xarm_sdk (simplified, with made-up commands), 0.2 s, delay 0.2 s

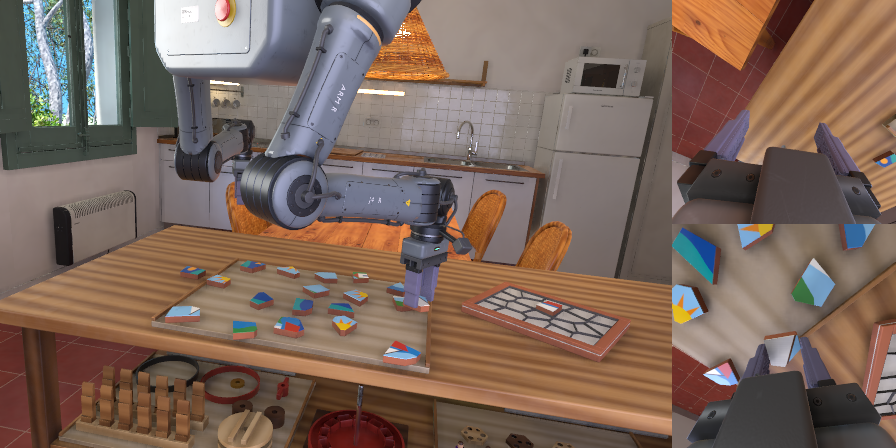R 246 -252 72, 0 1 -100, 100 -6 0, 46. L 389 495 133, 0 0 -100, -57 -82 0, 94. Base. Camera -558 -682 423, 75 62 -23, 65 -76 7
right.set_servo_cartesian([246.2, -252.3, 72.1, -179.9, -0.3, 86.6])
right.set_gripper_position(413)
left.set_servo_cartesian([389.1, 494.8, 132.8, 179.8, -0.1, -34.5])
left.set_gripper_position(850)
base.move(0.0, 0.0, 0.0)

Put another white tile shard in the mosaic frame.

right.set_servo_cartesian([286.9, -281.0, 73.1, -180.0, -0.1, 69.6])
right.set_gripper_position(378)
left.set_servo_cartesian([388.9, 494.7, 132.8, 179.8, -0.1, -34.5])
